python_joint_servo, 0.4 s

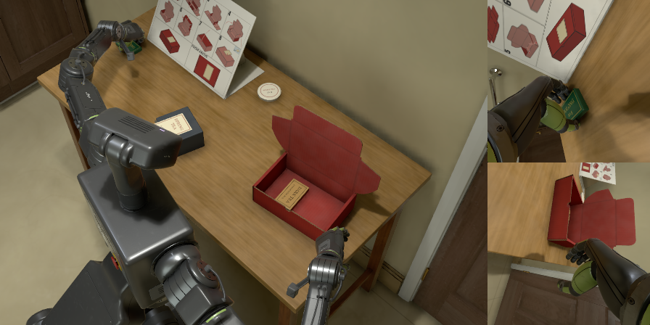R joints 39 84 -39 130 79 -42 -42, 436 -267 110, 60 -14 -79, 24 97 1, 50, tips 15 14 124, 21 79 125, 4 79 125, -12 80 122, -27 82 109. L joints 64 87 -85 44 110 -29 -49, 345 849 17, -8 47 -88, -98 -18 0, 54, tips 15 -12 125, 20 -82 125, 4 -79 126, -13 -78 122, -27 -77 109. Torso joints 325. Base. Camera -154 -780 1497, 31 52 -80, 85 -52 -1
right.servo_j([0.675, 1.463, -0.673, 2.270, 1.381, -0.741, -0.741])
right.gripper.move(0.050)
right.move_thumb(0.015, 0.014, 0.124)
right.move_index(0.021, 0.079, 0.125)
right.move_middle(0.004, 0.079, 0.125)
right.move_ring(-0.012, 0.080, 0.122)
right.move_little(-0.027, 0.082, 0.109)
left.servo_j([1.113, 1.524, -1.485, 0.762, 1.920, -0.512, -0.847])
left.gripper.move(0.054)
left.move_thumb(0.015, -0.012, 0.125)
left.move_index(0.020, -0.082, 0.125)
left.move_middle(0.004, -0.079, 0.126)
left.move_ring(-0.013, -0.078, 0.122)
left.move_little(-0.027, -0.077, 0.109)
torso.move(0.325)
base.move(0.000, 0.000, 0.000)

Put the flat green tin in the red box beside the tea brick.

right.servo_j([0.675, 1.464, -0.673, 2.270, 1.382, -0.740, -0.741])
right.gripper.move(0.049)
right.move_thumb(0.016, 0.014, 0.124)
right.move_index(0.021, 0.078, 0.125)
right.move_middle(0.004, 0.078, 0.125)
right.move_ring(-0.012, 0.080, 0.121)
left.servo_j([1.147, 1.541, -1.460, 0.781, 1.848, -0.559, -0.814])
left.gripper.move(0.036)
left.move_thumb(0.016, -0.026, 0.123)
left.move_index(0.021, -0.075, 0.125)
left.move_middle(0.004, -0.074, 0.125)
left.move_ring(-0.013, -0.074, 0.122)
left.move_little(-0.027, -0.076, 0.109)
